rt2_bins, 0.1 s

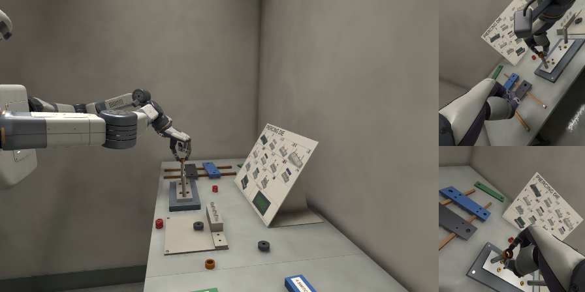R 617 173 918, 4 -1 -100, 99 -14 5, 10, tips 15 29 124, 15 64 125, 6 45 64, -10 42 58, -21 41 52. L 567 383 964, 0 0 -100, -88 48 0, 0, tips 35 -65 102, 21 -42 64, 5 -40 64, -10 -38 58, -22 -38 55. Base. Camera 431 -903 1209, 30 93 -22, 95 -31 0

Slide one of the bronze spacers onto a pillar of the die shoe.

0 128 127 125 128 128 128 255 128 128 128 128 128 128 128 128 128 128 128 128 128 128 128 128 128 128 128 128 128 255 128 128 128 128 128 128 128 128 128 128 128 128 128 128 128 128 128 128
